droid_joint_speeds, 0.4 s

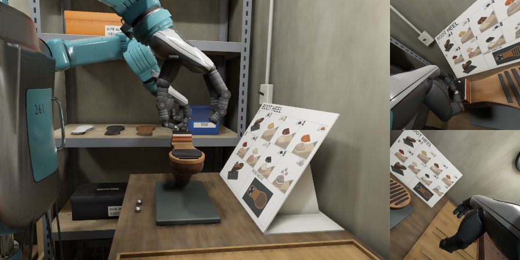R joints 107 63 -84 137 -111 91 -101, 415 -230 267, 0 0 -100, 100 -10 0, 69, tips 15 5 124, 21 89 126, 4 89 125. L joints 112 25 -106 120 66 -94 122, 451 105 189, 0 0 -100, -90 -45 0, 4, tips 17 -33 106, 18 -59 108, 6 -44 65. Torso joints 343. Base. Camera 308 -702 314, 24 96 -15, 97 -24 2

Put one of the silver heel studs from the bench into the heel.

[0.00, -0.01, 0.00, 0.00, 0.00, 0.00, 0.00, 0.28, 0.000, 0.000, 0.000, 0.000, 0.000, 0.000, 0.000, 0.000, 0.000, 0.04, 0.24, -0.07, 0.15, -0.20, 0.43, -0.63, 1.00, 0.000, 0.000, 0.000, 0.000, 0.000, 0.000, 0.000, 0.000, 0.000, 0.000, 0.000, 0.000, 0.000]
